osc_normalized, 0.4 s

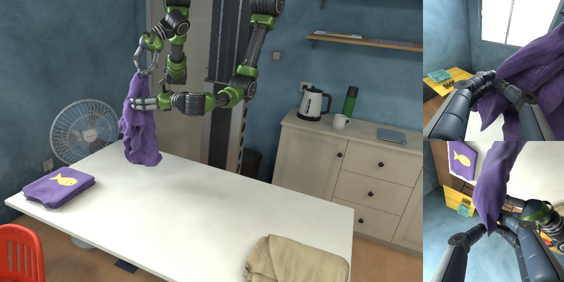R 539 -96 527, 50 0 -87, -46 85 -27, 0, tips 0 -7 145, 12 6 147, -12 3 147. L 607 -87 424, 50 -86 -12, -87 -50 0, 0, tips 0 7 146, 12 -3 148, -12 -5 147. Base. Camera 1487 611 798, -83 -36 -42, -42 90 7

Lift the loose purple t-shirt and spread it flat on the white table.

[-0.001, 0.002, 0.001, 0.000, 0.000, 0.000, 0.99, 0.000, 0.000, 0.000, 0.000, 0.000, 0.000, 0.000, 0.000, 0.000, -0.042, 0.194, 0.093, 0.000, 0.000, 0.000, 1.00, 0.000, 0.000, 0.000, 0.000, 0.000, 0.000, 0.000, 0.000, 0.000, 0.000, 0.000, 0.000]
